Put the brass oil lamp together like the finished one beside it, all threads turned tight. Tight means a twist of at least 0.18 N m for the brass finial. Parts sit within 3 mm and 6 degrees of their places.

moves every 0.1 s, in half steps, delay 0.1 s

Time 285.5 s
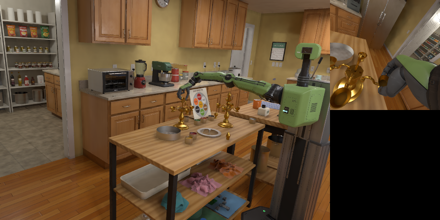C515 R545599742492599491401491489030t516522624i524566625m506567625r490543556e627553706

R513496508
hold
hold
hold
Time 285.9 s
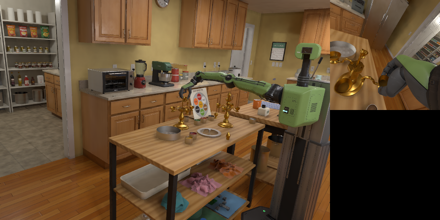C515 R547599744492599491401491485030t515522624i524566625m506567625r490543556e628554707

hold
B505500500
B517500500
B532500500
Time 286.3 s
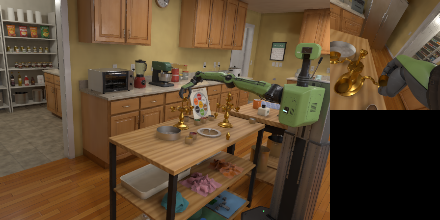C515 R547599744492599491401491485030t515522624i524566625m506567625r490543556e628554707

B540500500
B537500501
B523500501
hold
